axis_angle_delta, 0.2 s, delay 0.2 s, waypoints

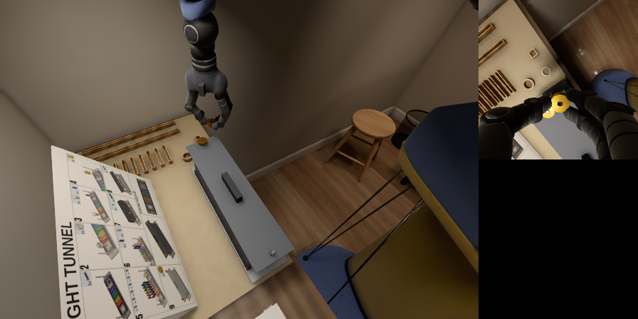R 566 -440 199, 2 -1 -100, -96 28 -2, 18, tips 0 -21 176, 15 20 178, -15 19 178. Base. Camera 549 94 663, -9 -62 -78, -99 13 1

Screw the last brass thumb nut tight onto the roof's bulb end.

position: -2.8 9.4 0.1; rotation: -0.01 0.01 1.00 48.0; gripper: 0.3; thumb: 0.0 1.8 -0.7; index: 0.0 -1.5 -0.5; middle: 0.0 -1.5 -0.5
base: 0.0 0.0 0.0
